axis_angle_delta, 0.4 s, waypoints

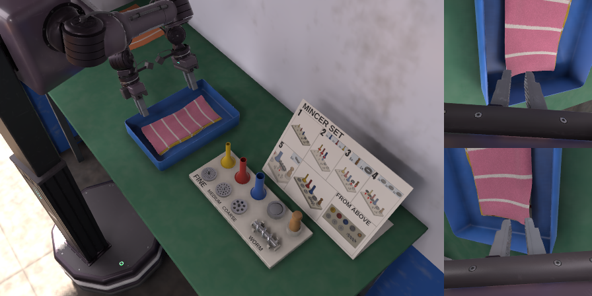R 476 -155 93, -9 -42 -91, 19 89 -42, 18. L 266 -110 92, -9 -41 -91, -19 -89 42, 18. Base. Camera -332 -1014 1267, 45 40 -80, 65 -76 -1

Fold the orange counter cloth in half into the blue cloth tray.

right position: 0.1 0.6 1.4; rotation: 0.41 -0.33 -0.85 0.1
left position: 0.1 0.6 1.3; rotation: 0.75 -0.29 -0.59 0.1
base: 0.0 0.0 0.0
